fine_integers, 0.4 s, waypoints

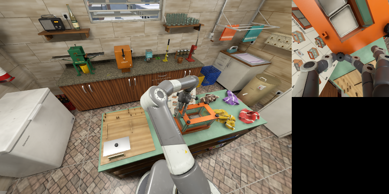R 644 77 240, -2 0 -100, -100 4 2, 19, tips 0 -22 176, 30 94 177, 0 20 177, -30 95 176. Base. Camera 16 185 936, 66 24 -72, 34 -94 0
64431,7745,23980,21712,-22489,-272,1883,0,-2190,17569,3034,9435,17670,0,2024,17737,-3034,9489,17619,0,0,0

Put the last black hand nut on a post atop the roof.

64312,7489,24180,27075,-15564,-173,2792,0,-2750,17597,3034,9428,17676,0,2428,17752,-3034,9554,17583,6,0,5
